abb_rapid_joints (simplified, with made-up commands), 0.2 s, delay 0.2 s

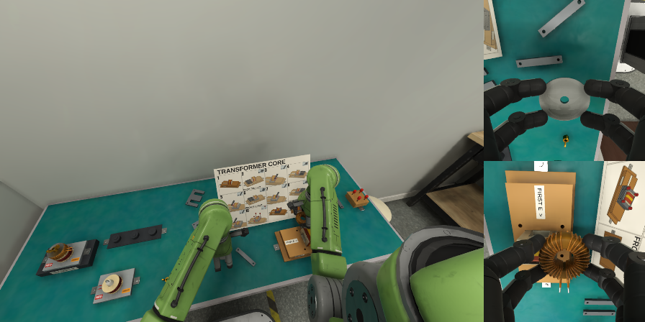R joints 22 -38 85 58 49 -133 24, 405 -330 139, 0 0 -100, 100 5 0, 38, tips 19 -27 146, 18 27 146, -18 28 146, -18 -28 146. L joints -37 -44 86 64 50 -134 86, 343 2 141, 0 0 -100, -100 0 0, 34, tips 19 26 130, 18 -25 130, -18 -25 130, -18 25 130. Torso joints 801. Base. Head -12 46. Camera 111 -19 829, 68 -14 -72, -21 -98 0
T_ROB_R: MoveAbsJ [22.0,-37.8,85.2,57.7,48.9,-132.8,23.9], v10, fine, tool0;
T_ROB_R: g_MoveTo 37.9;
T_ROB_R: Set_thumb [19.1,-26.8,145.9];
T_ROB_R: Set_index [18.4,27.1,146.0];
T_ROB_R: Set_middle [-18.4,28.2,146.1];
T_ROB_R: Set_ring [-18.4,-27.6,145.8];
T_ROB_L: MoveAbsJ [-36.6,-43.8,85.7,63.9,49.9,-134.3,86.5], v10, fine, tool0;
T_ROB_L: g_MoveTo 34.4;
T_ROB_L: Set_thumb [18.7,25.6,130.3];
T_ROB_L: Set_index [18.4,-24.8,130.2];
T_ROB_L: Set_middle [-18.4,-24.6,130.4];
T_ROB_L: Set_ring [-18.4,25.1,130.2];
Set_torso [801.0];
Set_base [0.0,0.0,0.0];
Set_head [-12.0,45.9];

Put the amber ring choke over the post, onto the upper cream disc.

T_ROB_R: MoveAbsJ [22.1,-37.7,85.2,57.6,48.9,-132.8,23.9], v400, fine, tool0;
T_ROB_R: g_MoveTo 23.5;
T_ROB_R: Set_thumb [18.6,-16.4,142.7];
T_ROB_R: Set_index [18.4,12.5,141.6];
T_ROB_R: Set_middle [-18.4,12.2,141.7];
T_ROB_R: Set_ring [-18.4,-13.1,141.4];
T_ROB_L: MoveAbsJ [-36.6,-43.6,85.6,63.8,49.9,-134.3,86.5], v400, fine, tool0;
T_ROB_L: g_MoveTo 19.8;
T_ROB_L: Set_thumb [18.6,22.8,129.3];
T_ROB_L: Set_index [18.4,-19.8,128.6];
T_ROB_L: Set_middle [-18.4,-20.5,129.2];
T_ROB_L: Set_ring [-18.4,19.4,128.4];
Set_base [-35.0,118.6,-0.1];
